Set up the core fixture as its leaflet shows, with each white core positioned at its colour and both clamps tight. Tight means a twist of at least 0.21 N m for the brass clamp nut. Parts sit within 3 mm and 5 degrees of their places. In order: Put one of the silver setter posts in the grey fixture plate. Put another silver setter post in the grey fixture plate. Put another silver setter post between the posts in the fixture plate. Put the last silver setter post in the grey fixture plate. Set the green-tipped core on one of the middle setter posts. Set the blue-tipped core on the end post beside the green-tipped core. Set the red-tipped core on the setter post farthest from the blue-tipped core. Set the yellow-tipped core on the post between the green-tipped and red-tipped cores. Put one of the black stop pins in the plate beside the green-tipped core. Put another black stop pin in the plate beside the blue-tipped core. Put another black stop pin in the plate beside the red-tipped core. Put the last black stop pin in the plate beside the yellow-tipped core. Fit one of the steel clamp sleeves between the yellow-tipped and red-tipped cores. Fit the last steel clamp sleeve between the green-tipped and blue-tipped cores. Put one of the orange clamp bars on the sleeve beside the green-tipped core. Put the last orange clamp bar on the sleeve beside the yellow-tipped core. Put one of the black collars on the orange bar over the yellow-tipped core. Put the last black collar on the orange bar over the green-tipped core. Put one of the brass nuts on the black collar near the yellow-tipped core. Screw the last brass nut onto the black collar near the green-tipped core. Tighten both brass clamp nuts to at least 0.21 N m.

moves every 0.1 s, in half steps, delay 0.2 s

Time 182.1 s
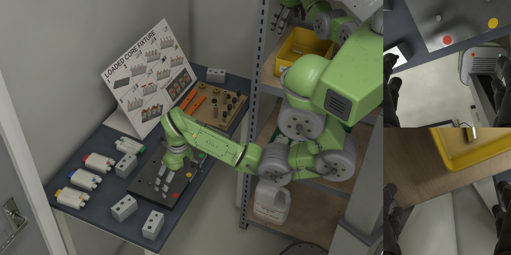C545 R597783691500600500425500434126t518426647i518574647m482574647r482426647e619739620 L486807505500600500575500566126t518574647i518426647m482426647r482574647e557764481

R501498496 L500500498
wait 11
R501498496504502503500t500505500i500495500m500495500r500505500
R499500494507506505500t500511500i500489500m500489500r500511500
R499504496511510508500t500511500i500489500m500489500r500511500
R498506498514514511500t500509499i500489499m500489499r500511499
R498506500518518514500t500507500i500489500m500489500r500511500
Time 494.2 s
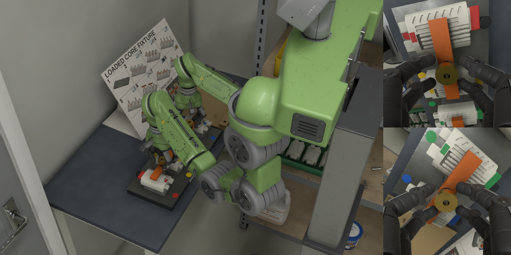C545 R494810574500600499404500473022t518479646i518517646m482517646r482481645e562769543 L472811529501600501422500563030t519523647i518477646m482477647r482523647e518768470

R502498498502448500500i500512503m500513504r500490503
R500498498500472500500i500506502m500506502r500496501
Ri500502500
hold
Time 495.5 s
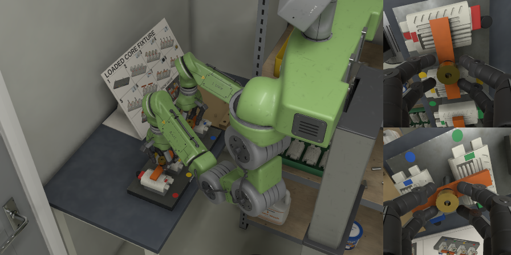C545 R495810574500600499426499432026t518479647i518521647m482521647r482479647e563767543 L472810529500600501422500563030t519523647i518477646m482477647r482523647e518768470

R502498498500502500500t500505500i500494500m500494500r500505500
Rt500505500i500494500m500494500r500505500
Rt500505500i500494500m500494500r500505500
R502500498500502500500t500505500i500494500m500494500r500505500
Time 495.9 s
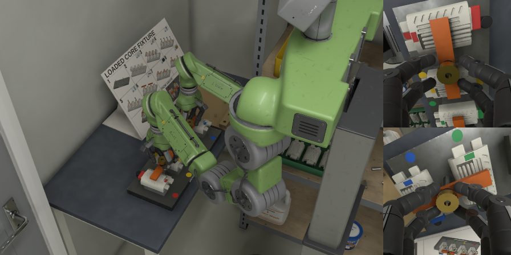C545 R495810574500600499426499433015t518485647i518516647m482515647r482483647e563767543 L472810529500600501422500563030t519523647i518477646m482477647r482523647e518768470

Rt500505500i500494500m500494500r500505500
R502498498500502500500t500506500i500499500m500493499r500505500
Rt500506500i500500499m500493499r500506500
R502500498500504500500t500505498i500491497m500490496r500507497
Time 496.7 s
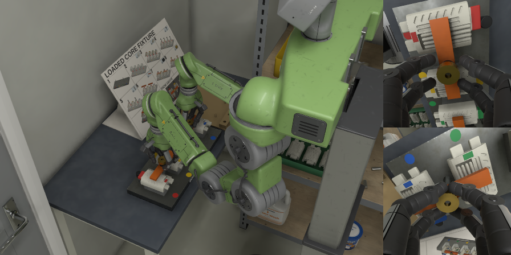C545 R495810574500600499423499436000t519494646i518509647m482509647r482491646e563767543 L472810529500600501422500563030t519523647i518477646m482477647r482523647e518768470

R504496499500528500500t498515491i500470482m500471482r500528483
R504496499500530500500t498516490i500469479m500469479r500530480
R504496499500532500500m500469479r500530481
R504494499500532500500t498515491i500468479m500474482
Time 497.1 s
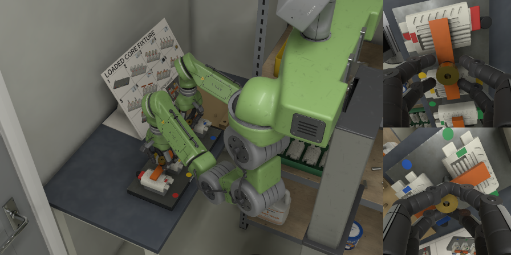C545 R494811574500600499413499450000t520500642i518506645m482501644r482495645e563768543 L472810529500600501422500563030t519523647i518477646m482477647r482523647e518768470

R502494498500534500500
R502494498500532500500
R502496498500524500500
R502496498502518500500t498517490m500470480
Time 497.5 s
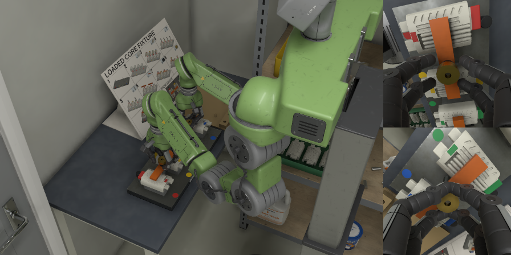C545 R495810574500600499404500471000t521499643i518506646m482503645r482498644e562769543 L472810529500600501422500563030t519523647i518477646m482477647r482523647e518768470

R502496498502514500500
R502498498500500500500
hold
hold
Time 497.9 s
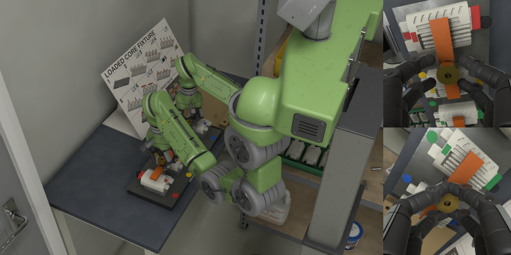C545 R495810574500600499402499480000t521498644i518504646m482504645r482499644e562769543 L472810529500600501422500563030t519523647i518477646m482477647r482523647e518768470

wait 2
Lt500499500r500499500
Lt500495500i500504500m500505500r500494500
Ri500469478 L500498498500502500500
L500496498t500495500i500504500m500505500r500494500
L500496498500502500500t500495500i500504500m500505500r500494500
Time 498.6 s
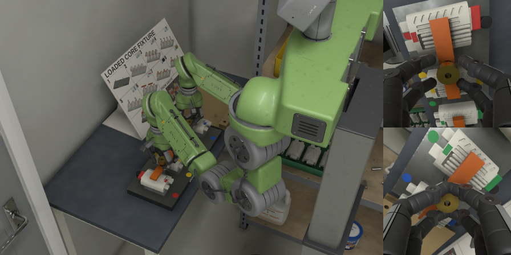C545 R495810574500600499403499478000t521498644i518504646m482503645r482499644e562769543 L472810529500600501422500563028t519522647i518478646m482478647r482522647e518768470

Lt500495500i500504500m500505500r500494500
Rr500526482 L502498498500502500500t500495500i500504500m500505500r500494500
Lt500495500i500504500m500505500r500494500
Lt500495500i500504500m500505500r500494500
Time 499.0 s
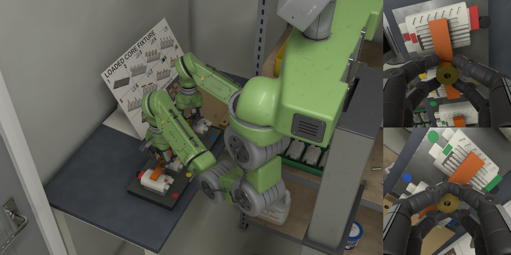C545 R495810574500600499403499478000t521498644i518504646m482503645r482499644e562769543 L472810529501600501423500564015t519514647i518483646m482485647r482514647e518768470

L502500498500502500500t500499500i500504500m500505500r500494499
Lt500501500i500505500m500505500r500494499
L502498498500502500500i500505500m500501500
L502498498500504500500i500505500
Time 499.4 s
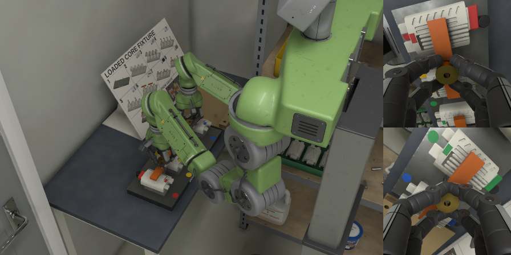C545 R495810574500600499403499478000t521498644i518505646m482504645r482499644e562769543 L472810529501600501424500565007t519511647i518487647m482489647r482509647e517768470

L502498498502506502500i500506500
L502498498502510502500i500507499m500500499
L503500496500516500500t500494497i500510495m500509496r500489495
L500500498500520500500t500484493i500522488m500522489r500476487
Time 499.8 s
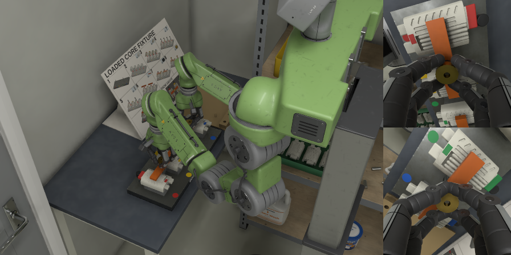C545 R495810574500600499403499478000t521498644i518505646m482503645r482499644e562769543 L472810529500600501426499568007t519512647i518489648m482490647r482509648e518768470

L500498498500524500500t500477488i500533479m500532481r500465478
L500496498500528500500t499478488i500534478m500532480r500464476
L500496500500528500500r500470479
L500496500502526502500
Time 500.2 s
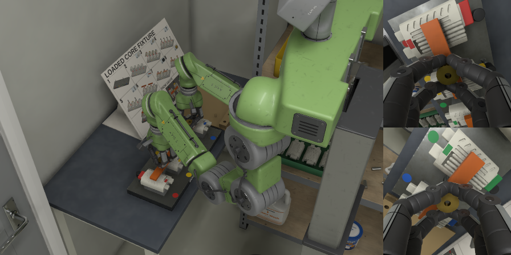C545 R495810574500600499403499478000t521499643i518505646m482504645r482499644e562769543 L472810529501600501438500578000t520505644i518492646m482497644r482503645e518769470

L500496500502526502500i500534478r500468478
L500496498500526500500t498483490
L500496498500526500500
L500496500500524502500r500465477
